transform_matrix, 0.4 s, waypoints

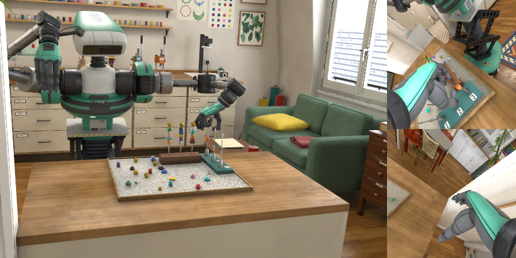R 575 -176 357, 0 0 -100, 100 0 0, 96, tips 15 -12 123, 21 106 124, 4 106 125, -13 107 122, -28 104 102. L 394 426 137, 0 0 -100, 27 96 0, 19, tips 17 -24 106, 17 -71 108, 6 -43 74, -10 -40 64, -21 -40 58. Base. Camera 1923 -144 563, -92 30 -25, 30 95 5
right matrix: 0.001 1.000 0.000 0.575 1.000 -0.001 0.000 -0.176 0.000 0.000 -1.000 0.357; gripper: 0.096; thumb: 0.015 -0.012 0.123; index: 0.021 0.106 0.124; middle: 0.004 0.106 0.125; ring: -0.013 0.107 0.122; little: -0.028 0.104 0.102
left matrix: -0.962 0.272 -0.001 0.394 0.272 0.962 0.003 0.426 0.002 0.003 -1.000 0.137; gripper: 0.019; thumb: 0.017 -0.024 0.106; index: 0.017 -0.071 0.108; middle: 0.006 -0.043 0.074; ring: -0.010 -0.040 0.064; little: -0.021 -0.040 0.058
base: 0.000 0.000 0.000

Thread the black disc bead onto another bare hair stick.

right matrix: 0.001 1.000 -0.001 0.575 1.000 -0.001 0.000 -0.176 0.000 -0.001 -1.000 0.357
left matrix: -0.962 0.271 -0.026 0.406 0.271 0.963 0.007 0.398 0.027 0.000 -1.000 0.196; thumb: 0.017 -0.023 0.107; index: 0.016 -0.071 0.108; middle: 0.006 -0.044 0.073; ring: -0.010 -0.041 0.066; little: -0.021 -0.039 0.060
